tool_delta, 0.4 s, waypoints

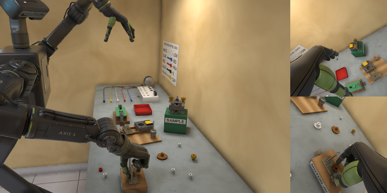R -29 480 636, 2 100 3, 75 -4 66, 15, tips 15 26 124, 15 67 125, 7 45 71, -10 42 63, -22 40 57. L -113 76 1025, 0 100 0, -96 0 -29, 96, tips 15 12 123, 21 -106 124, 4 -106 125, -13 -107 122, -28 -104 102. Base. Camera 530, 1 32 95, 100 -2 0

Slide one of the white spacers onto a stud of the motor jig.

R500501481500500500499t500500500i500500500m500499502r499500502l501500502 L500500500500500500500 B500500500
